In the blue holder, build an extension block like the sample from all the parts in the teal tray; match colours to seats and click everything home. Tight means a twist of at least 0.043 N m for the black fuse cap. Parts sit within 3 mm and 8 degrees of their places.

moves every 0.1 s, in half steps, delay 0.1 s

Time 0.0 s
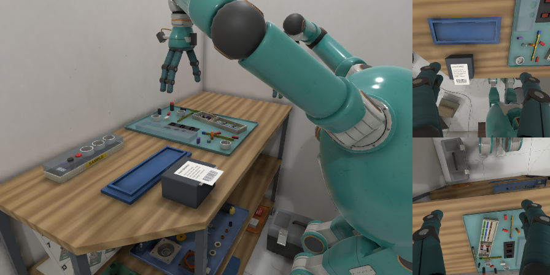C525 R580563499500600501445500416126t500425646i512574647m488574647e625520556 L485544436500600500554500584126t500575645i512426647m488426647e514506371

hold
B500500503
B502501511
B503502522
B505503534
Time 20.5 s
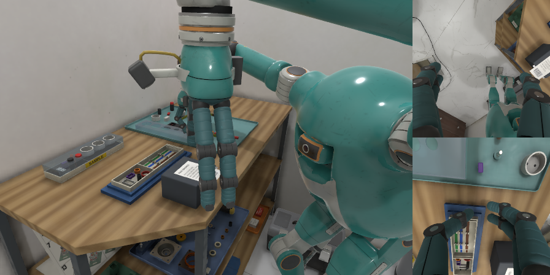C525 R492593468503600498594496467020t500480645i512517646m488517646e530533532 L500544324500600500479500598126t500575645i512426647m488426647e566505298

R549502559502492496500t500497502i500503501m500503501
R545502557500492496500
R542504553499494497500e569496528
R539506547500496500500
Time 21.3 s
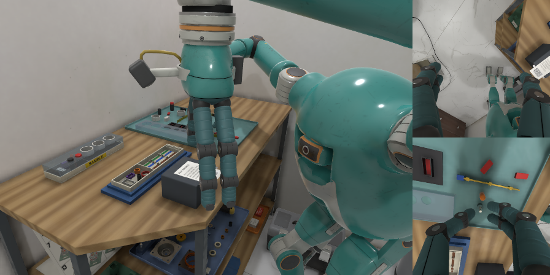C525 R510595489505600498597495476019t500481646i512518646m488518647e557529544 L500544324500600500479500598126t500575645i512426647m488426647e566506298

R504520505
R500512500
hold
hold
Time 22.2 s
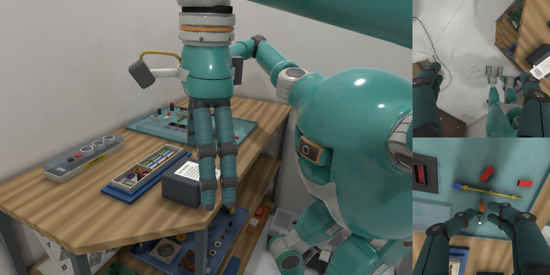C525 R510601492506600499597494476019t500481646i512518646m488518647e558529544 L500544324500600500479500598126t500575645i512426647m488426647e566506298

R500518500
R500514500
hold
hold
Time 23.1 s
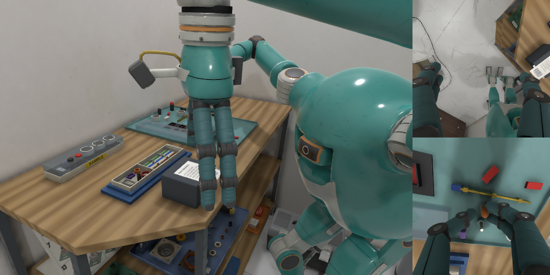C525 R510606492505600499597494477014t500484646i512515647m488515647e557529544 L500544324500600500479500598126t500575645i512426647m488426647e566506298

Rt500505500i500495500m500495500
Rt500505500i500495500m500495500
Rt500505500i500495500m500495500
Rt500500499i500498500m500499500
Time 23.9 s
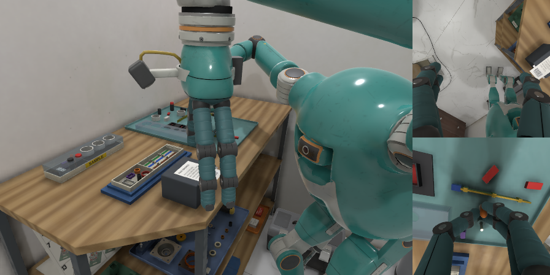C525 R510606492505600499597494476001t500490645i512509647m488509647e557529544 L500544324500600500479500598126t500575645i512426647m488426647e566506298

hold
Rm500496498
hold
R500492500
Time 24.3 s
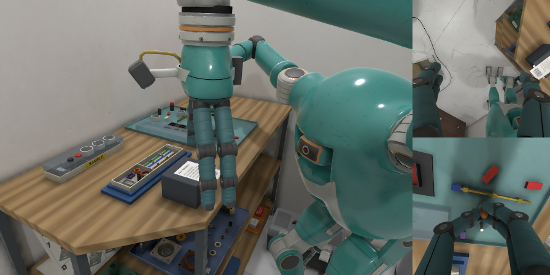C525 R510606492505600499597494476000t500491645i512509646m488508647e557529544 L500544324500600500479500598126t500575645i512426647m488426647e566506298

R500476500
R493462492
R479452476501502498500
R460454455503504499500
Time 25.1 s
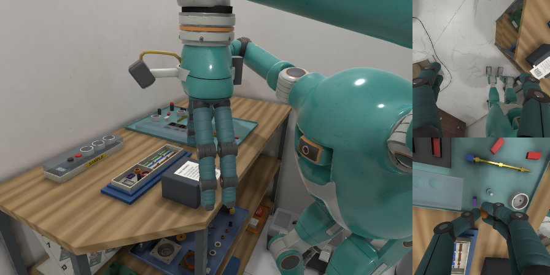C525 R498593479507600501596494472000t500492645i512508646m488508646e539532538 L500544324500600499479501598126t500575645i512426647m488426647e566506298

R429498419505510498500
R429500419504510500500
R428500421504510500500
R428500421505510498500
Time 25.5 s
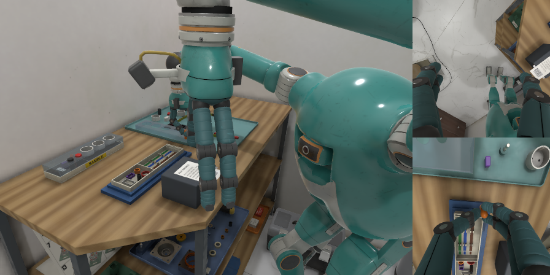C525 R483592462508600505593494465000t500492645i512508646m488508646e518534521 L500544324500600499479501598126t500575645i512426647m488426647e566506298

R430502422505510498500
R431502420505510498500e446506398
R429502419504510500500e453502390
R432500422504508500500
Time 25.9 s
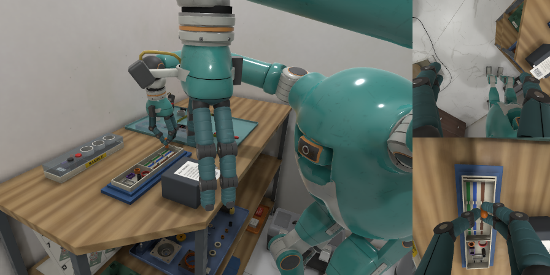C525 R468592444511599508590493457000t500492645i512508646m488508646e504537500 L500544324500600499479501598126t500575645i512426647m488426647e566506298

R435502429504508500500
R442506439504506500500
R450508448502504501500
R465514462502502501500
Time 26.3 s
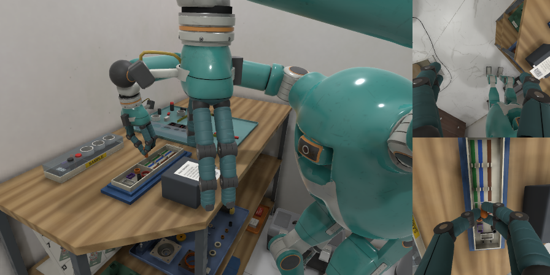C525 R454593429513599511588494452000t500492645i512508646m488508646e498539476 L500544324500600499479501598126t500575645i512426647m488426647e566506298

R480524478
R490522493
R496512498
R500502500
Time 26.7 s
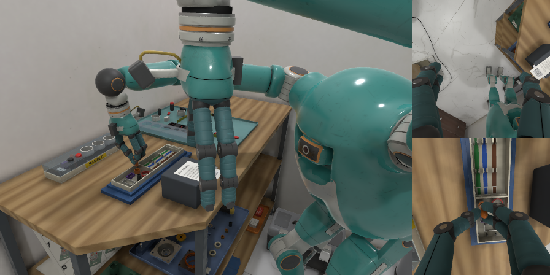C525 R449597423513598512587494451000t500492645i512508646m488508646e497542466 L500544324500600500479500598126t500575645i512426647m488426647e566506298

hold
hold
R500506500498500499500
R502512501497500496500
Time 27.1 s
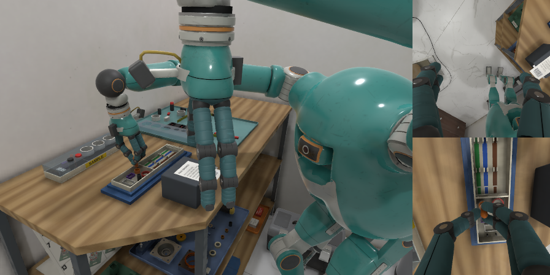C525 R449597423513599511587494451000t500492645i512508646m488508646e497542466 L500544324500600500479500598126t500575645i512426647m488426647e566506298

R502512501
R500508500
hold
R499504497
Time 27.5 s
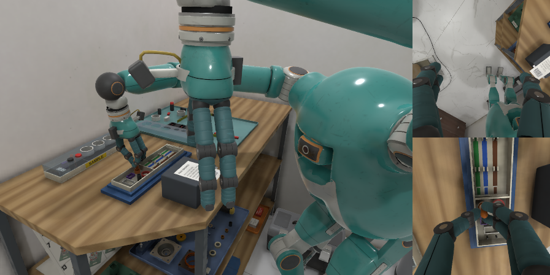C525 R449599423514598510587492451000t500492645i512508646m488508646e497543466 L500544324500600500479500598126t500575645i512426647m488426647e566506298

R499504497
R499506497
R501504503494500504500
R504502506485500508500
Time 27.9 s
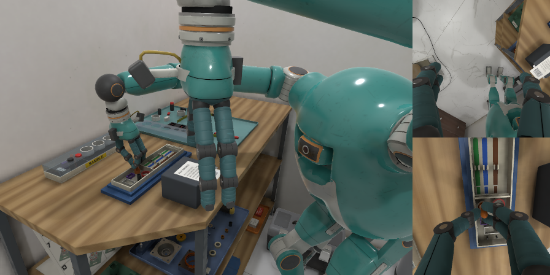C525 R449600423514598510587492452000t500492645i512508646m488508646e497544465 L500544324500600500479500598126t500575645i512426647m488426647e566506298

R504500509481502511500
R505500507482502509500e507494562
R503500504488500505500
hold
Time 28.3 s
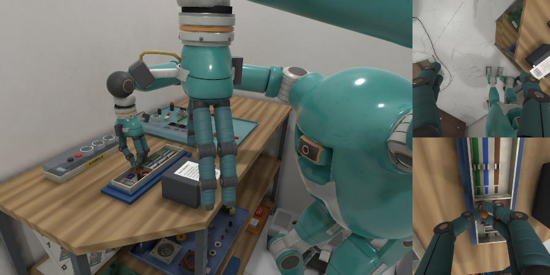C525 R450600424507600497587492452000t500492645i512508646m488508646e497544478 L500544324500600500479500598126t500575645i512426647m488426647e566506298

hold
hold
R500502500
R500504500
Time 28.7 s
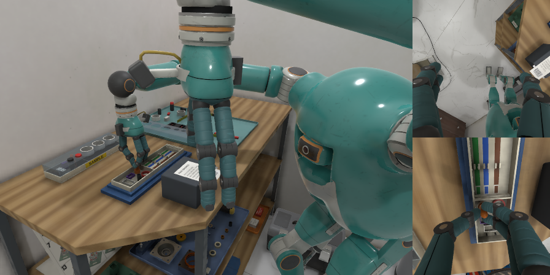C525 R450600424507600497587492452000t500492645i512508646m488508646e497543479 L500544324500600500479500598126t500575645i512426647m488426647e566506298

hold
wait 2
R500502500
R500504500
Rt500501499i500500499m500499499
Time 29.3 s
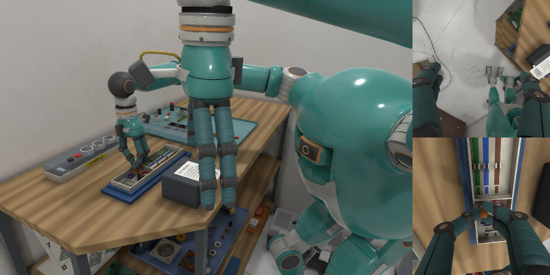C525 R450601424507600497587492452000t500492645i512508646m488508646e497544479 L500544324500600500479500598126t500575645i512426647m488426647e566506298

Rt500494500i500505500m500505500
Rt500490500i500509500m500509500
Rt500489500i500509500m500509500
Rt500490501i500508501m500508501
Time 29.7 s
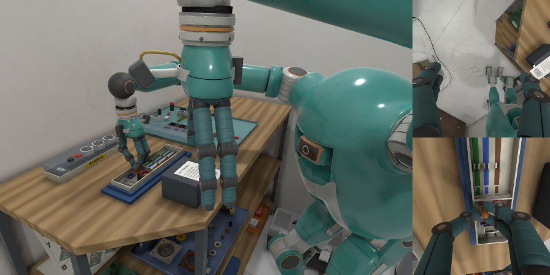C525 R450601424507600497587492452010t500486645i512514646m488514646e497544479 L500544324500600500479500598126t500575645i512426647m488426647e566506298

Rt500496500i500506500m500506500
Rt500499500i500502500m500502500
Rt500501500i500499500m500499500
hold
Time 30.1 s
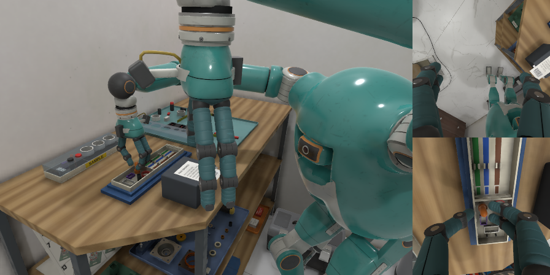C525 R450601424507600497587492452023t500480645i512520646m488520647e497544479 L500544324500600500479500598126t500575645i512426647m488426647e566506298

hold
hold
hold
hold
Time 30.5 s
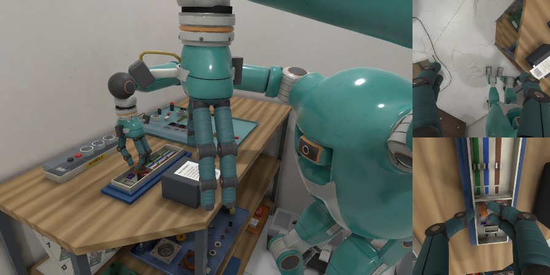C525 R450601424507600497587492452020t500481645i512518647m488518647e497544479 L500544324500600500479500598126t500575645i512426647m488426647e566506298

hold
hold
R500492500
R500482500
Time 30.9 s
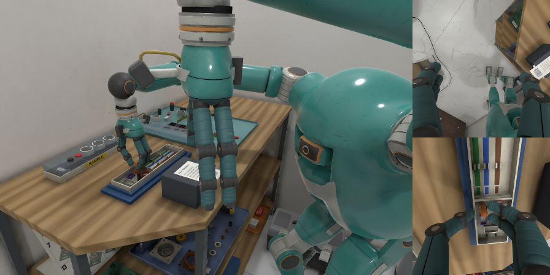C525 R450601424507600497587492452020t500481645i512518647m488518647e497544479 L500544324500600500479500598126t500575645i512426647m488426647e566506298

R500466500
R499458502
R499470502
R500490500
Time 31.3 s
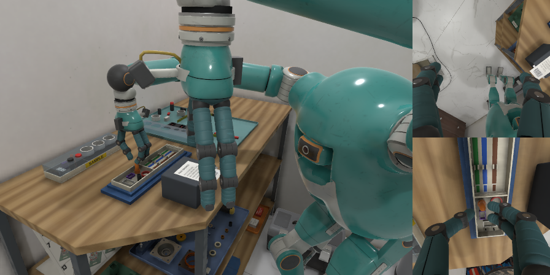C525 R450595424507600497587492452020t500481645i512518647m488518647e498541479 L500544324500600500479500598126t500575645i512426647m488426647e566506298

hold
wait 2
Rt500492503i500508502m500508502
Rt500475506i500526505m500526505
Rt500458504i500544503m500542503
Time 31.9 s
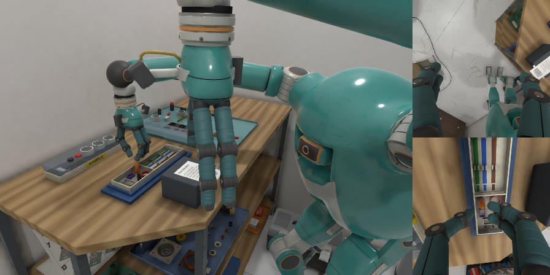C525 R450594424507600497587492452027t500477647i512522648m488522648e498541479 L500544324500600500479500598126t500575645i512426647m488426647e566506298

Rt500453498i500547498m500544499
Rt500467495i500534495m500534495
Rt500482494
Rt500493497
